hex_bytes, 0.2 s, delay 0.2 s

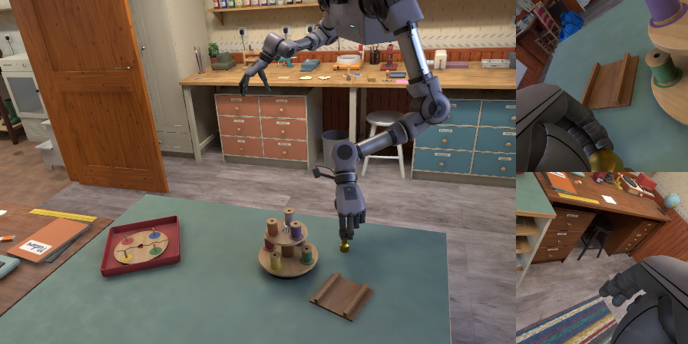R -53 488 1770, 0 100 0, -97 0 -22, 96, tips 15 -12 123, 26 105 124, 5 106 125, -16 106 122, -40 102 103. L 187 695 957, 0 100 0, 2 0 100, 25, tips 15 -27 124, 22 -67 125, 5 -66 125, -11 -40 63, -27 -37 58. Base. Camera 763, -4 45 89, 100 9 0

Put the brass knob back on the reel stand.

8008008008008008000008008008008008008008008008008008008008008008008197F8693800800800E587FB7F47FF80080C7FE8008008007FF7F97DC7FF8007F1800800800
